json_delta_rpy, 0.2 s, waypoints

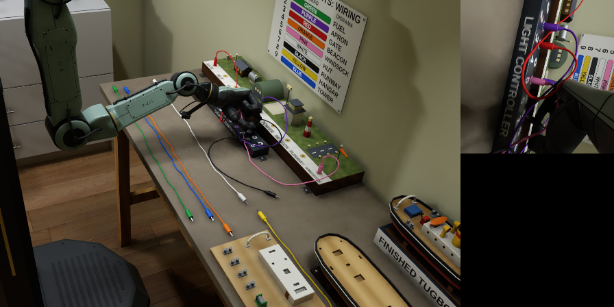R 625 -70 59, 47 -75 -47, 85 52 1, 0, tips 23 44 128, 25 66 130, 8 54 76, -14 51 67. Base. Camera -91 -1141 916, 41 69 -60, 89 -44 10

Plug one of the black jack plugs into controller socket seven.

{"arm": {"position": {"x": -1.2, "y": 1.5, "z": -2.9}, "rotation": {"roll": 0.0, "pitch": -0.7, "yaw": 0.0}, "thumb": {"thumb_x": 2.7, "thumb_y": 16.8, "thumb_z": -8.9}, "index": {"index_x": 4.0, "index_y": -16.9, "index_z": -10.4}, "middle": {"middle_x": 0.0, "middle_y": -0.8, "middle_z": 0.7}, "ring": {"ring_x": 0.5, "ring_y": -0.4, "ring_z": 0.2}}, "base": {"forward": 0.1, "left": 0.0, "turn_left": 0.0}}
